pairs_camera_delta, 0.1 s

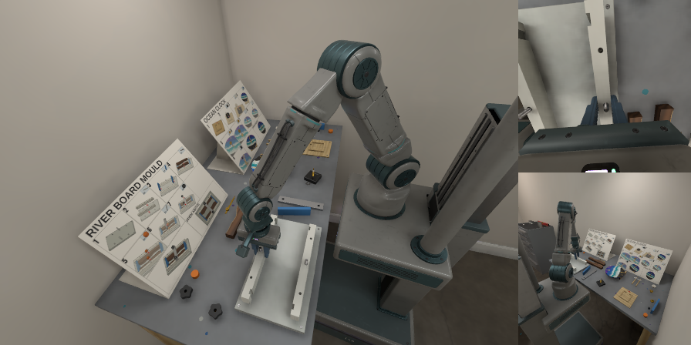R 8 241 710, 9 74 66, -94 -15 30, 22. Base. Camera 704, -9 -74 -66

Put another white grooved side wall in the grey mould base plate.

position x=+0 y=+4 z=+3 grip=-22 | base forward=+0 left=+0 turn_left=+0.0
